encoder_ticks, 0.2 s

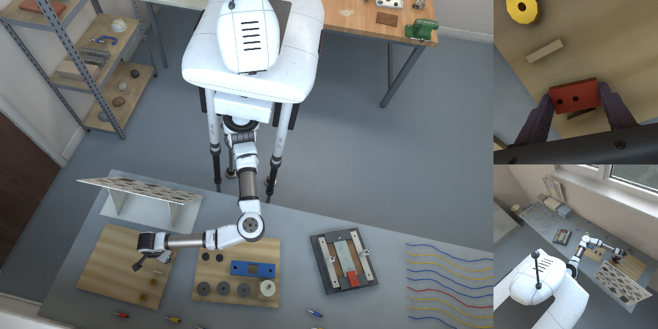R joints -25 84 98 100 97 83 -62, 699 -221 22, 0 0 -100, -24 -97 0, 55. Torso joints 673. Base. Camera 888 141 1284, -48 -8 -87, -22 98 3
1769,3007,3164,3183,3150,2995,1340,55,673,0,0,2048

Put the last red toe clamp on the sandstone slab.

1767,3018,3152,3189,3137,3005,1339,46,673,0,0,2048
